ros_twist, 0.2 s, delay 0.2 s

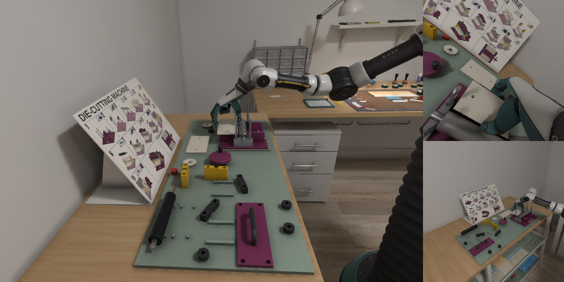R 531 -605 80, 0 0 -100, 86 -51 0, 70, tips 15 4 124, 24 89 125, 7 89 125, -10 41 64, -22 39 58. Base. Camera 974 214 455, -37 -82 -44, -90 43 -4

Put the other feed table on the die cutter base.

twist: {linear: {x: 0.042, y: 0.082, z: 0.142}, angular: {x: 0.02, y: -0.03, z: 0.09}}
gripper: {position: 0.069}
thumb: {thumb_x: -0.005, thumb_y: 0.007, thumb_z: 0.000}
index: {index_x: 0.000, index_y: 0.000, index_z: 0.000}
middle: {middle_x: 0.000, middle_y: 0.000, middle_z: 0.000}
ring: {ring_x: 0.000, ring_y: -0.005, ring_z: 0.005}
little: {little_x: 0.000, little_y: 0.000, little_z: 0.000}
cmd_vel: {linear: {x: 0.000, y: 0.000}, angular: {z: 0.00}}
